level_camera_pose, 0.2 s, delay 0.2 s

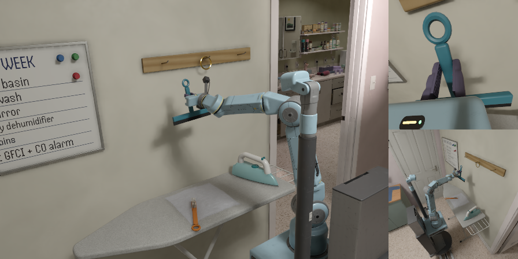R -33 273 1435, -60 -14 78, 79 -1 61, 21. Camera 1688, -2 30 96, 100 7 0
R492568609440486578579499561021

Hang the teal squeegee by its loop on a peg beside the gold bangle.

R478548612449472581584500554000
